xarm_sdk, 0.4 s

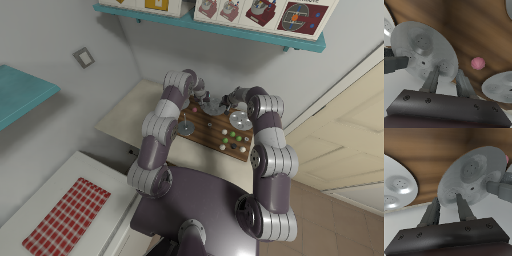R 656 -6 100, 38 27 -88, -13 96 23, 41. L 637 127 98, 33 -17 -93, -13 97 -22, 42. Base. Head 18 57. Camera 12 21 765, 51 16 -84, 30 -95 0
right.set_servo_cartesian([656.3, -5.7, 100.1, 165.2, 23.9, -178.4])
right.set_gripper_position(370)
left.set_servo_cartesian([637.1, 126.7, 98.1, -166.7, 17.3, -168.2])
left.set_gripper_position(376)
base.move(0.0, 0.0, 0.0)
head.move(17.6, 57.3)

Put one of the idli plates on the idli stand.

right.set_servo_cartesian([604.7, 30.1, 163.2, 164.5, 23.7, -184.0])
right.set_gripper_position(354)
left.set_servo_cartesian([602.9, 156.7, 159.4, -165.7, 17.0, -173.7])
left.set_gripper_position(359)
base.move(0.1, 0.0, 0.0)
